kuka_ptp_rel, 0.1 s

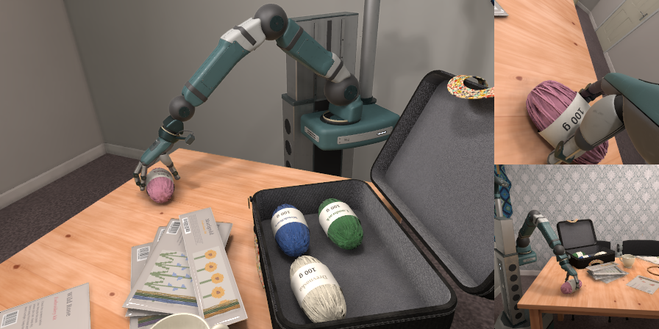R joints 87 40 91 13 -4, 107 -643 47, -4 3 -100, 10 -99 -3, 94, tips 15 -8 124, 21 102 126, 4 102 125. Torso joints 486. Camera 1109 -613 580, -86 22 -46, 28 96 -8

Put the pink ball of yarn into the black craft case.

PTP_REL {A1 0.00, A2 0.01, A3 0.16, A4 -0.17, A5 0.00}
GRIP(93.7)
SET_index({index_x 0.1, index_y -2.2, index_z 0.2})
